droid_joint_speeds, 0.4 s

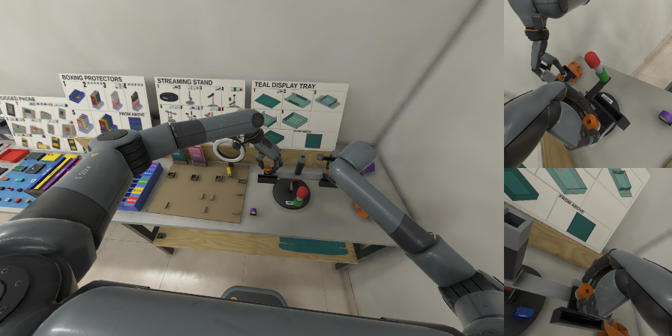R joints 17 47 -30 112 18 -79 58, 582 -262 179, -1 -1 -100, 96 -27 -1, 27, tips 16 25 123, 25 69 125, 6 68 124, -13 42 57. L joints 69 37 -70 80 108 -61 -56, 577 -11 179, 0 1 -100, 21 98 1, 26, tips 17 -26 124, 25 -68 125, 6 -69 125, -13 -42 57. Torso joints 757. Head 6 50. Camera 127 8 707, 64 7 -77, 10 -99 0

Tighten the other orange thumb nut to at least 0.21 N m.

[0.02, 0.46, 0.10, -0.07, 1.30, 0.81, -1.71, 0.70, 0.000, 0.000, 0.000, 0.000, 0.000, 0.000, 0.000, 0.000, 0.000, 0.000, 0.000, 0.000, -0.01, 0.38, -0.43, 0.80, -1.43, 0.82, 2.57, 0.68, 0.002, 0.003, 0.000, 0.000, -0.007, 0.001, 0.000, -0.002, 0.000, -0.001, 0.001, 0.009, 0.000, 0.00, 0.00]
